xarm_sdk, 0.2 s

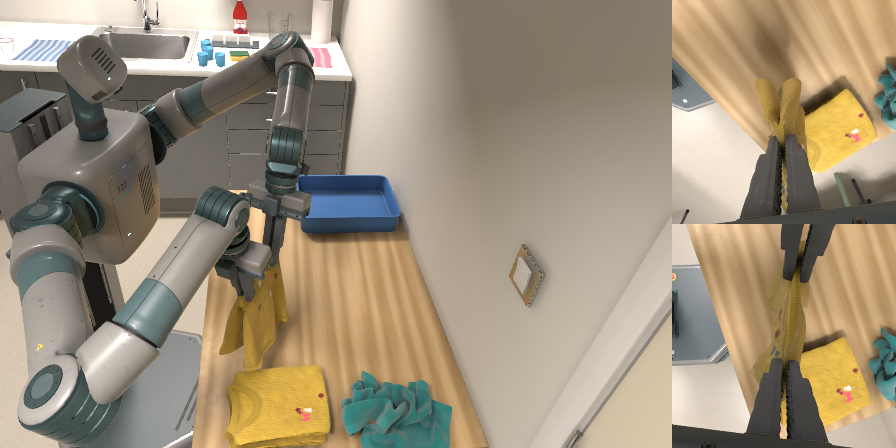R 473 -231 1064, 5 26 -97, 98 -19 0, 6. L 493 -117 1064, -5 -25 -97, 98 -19 -1, 6. Base. Camera 704 -914 1798, -7 79 -61, 98 16 8
right.set_servo_cartesian([472.7, -230.9, 1064.2, -179.8, -15.2, 79.1])
right.set_gripper_position(41)
left.set_servo_cartesian([493.1, -116.8, 1063.6, -179.7, 14.6, 78.9])
left.set_gripper_position(41)
base.move(0.0, 0.0, 0.0)

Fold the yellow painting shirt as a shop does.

right.set_servo_cartesian([470.0, -262.8, 1064.2, -179.9, -14.8, 84.1])
right.set_gripper_position(34)
left.set_servo_cartesian([480.5, -145.9, 1063.7, -179.8, 15.0, 83.9])
left.set_gripper_position(37)
